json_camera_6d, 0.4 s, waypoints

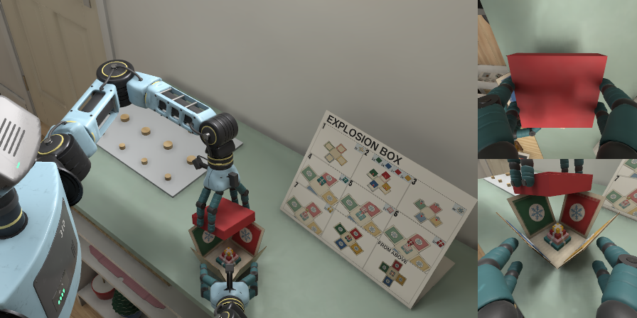R -23 268 1272, -3 -31 95, 100 -2 3, 101, tips 19 -58 131, 19 59 131, -19 59 131, -19 -59 131. L -37 132 1331, 4 89 45, 68 -35 64, 104, tips 19 60 132, 19 -61 132, -19 -61 132, -19 60 132. Base. Camera 1121, 0 -73 -68
{"right": {"position": [-0.023, 0.268, 1.272], "rotation": [-0.012, -0.951, -0.309, 0.999, -0.022, 0.029], "gripper": 0.101, "thumb": [0.019, -0.058, 0.131], "index": [0.019, 0.059, 0.131], "middle": [-0.019, 0.059, 0.131], "ring": [-0.019, -0.059, 0.131]}, "left": {"position": [-0.037, 0.132, 1.331], "rotation": [-0.731, -0.282, 0.622, 0.681, -0.353, 0.641], "gripper": 0.104, "thumb": [0.019, 0.060, 0.132], "index": [0.019, -0.061, 0.132], "middle": [-0.019, -0.061, 0.132], "ring": [-0.019, 0.060, 0.132]}, "base": [0.000, 0.000, 0.000]}

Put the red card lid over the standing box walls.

{"right": {"position": [-0.023, 0.261, 1.280], "rotation": [-0.010, -0.951, -0.308, 0.999, -0.020, 0.029], "gripper": 0.088, "thumb": [0.019, -0.051, 0.131], "index": [0.019, 0.052, 0.131], "middle": [-0.019, 0.054, 0.131], "ring": [-0.019, -0.052, 0.131]}, "left": {"position": [-0.033, 0.143, 1.314], "rotation": [-0.728, -0.316, 0.608, 0.685, -0.364, 0.631], "gripper": 0.089, "thumb": [0.019, 0.047, 0.134], "index": [0.019, -0.039, 0.135], "middle": [-0.019, -0.039, 0.135], "ring": [-0.019, 0.039, 0.136]}, "base": [0.000, 0.000, 0.000]}
